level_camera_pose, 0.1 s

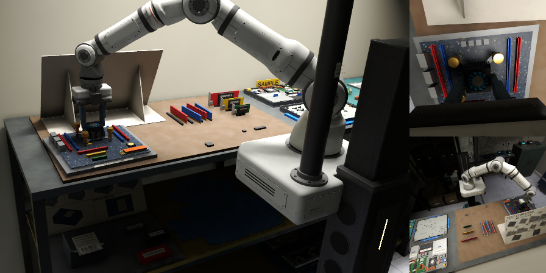R -325 495 1218, -1 100 0, 84 1 55, 49. Base. Camera 1430, 2 39 92, 100 -6 0
R419624555499600500584501555049 B500500500

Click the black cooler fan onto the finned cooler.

R419623555500600500584501555064
